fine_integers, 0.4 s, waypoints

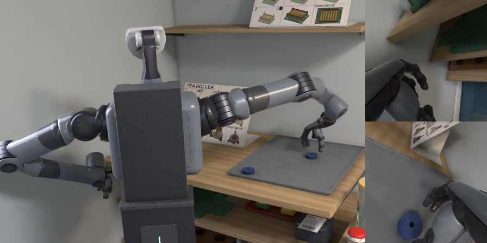R 483 -643 854, -1 1 -100, 87 49 0, 66, tips 16 6 123, 27 88 124, 6 88 124, -13 41 67. L 401 258 723, 0 0 -100, -100 -9 0, 16, tips 18 -24 107, 26 -69 109, 6 -44 75, -13 -40 67. Base. Camera -1278 -102 1530, 96 1 -29, -1 -100 -7
48325,-64339,85379,-15869,-26958,-132,6578,1647,550,12318,2728,8751,12448,560,8806,12430,-1313,4053,6651,40061,25795,72265,23178,-21178,23,1589,1753,-2398,10740,2596,-6879,10904,560,-4395,7489,-1312,-4036,6662,0,0,0

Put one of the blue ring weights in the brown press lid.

47666,-63493,83903,-15859,-26964,16,6576,1659,551,12319,2723,8742,12437,560,8825,12432,-1331,4051,6662,40074,25808,72252,23177,-21177,24,1608,1759,-2377,10741,2633,-6815,10898,560,-4400,7423,-1314,-4035,6671,0,1,1
